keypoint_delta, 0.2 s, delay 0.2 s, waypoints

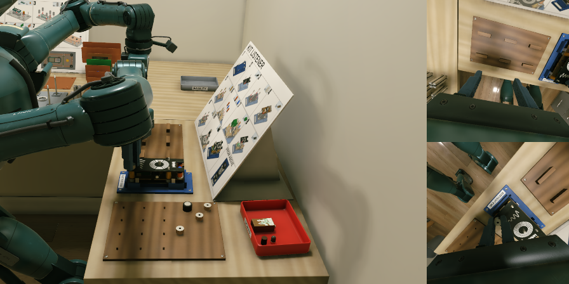R -150 520 879, 0 100 1, 48 -1 88, 14. L -168 453 1123, 0 100 0, 8 0 -100, 68. Base. Camera 584, 3 46 89, 100 -7 0

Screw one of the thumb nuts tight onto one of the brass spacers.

R500499499509501512493501489 L500500499502500501500500500 B500500500
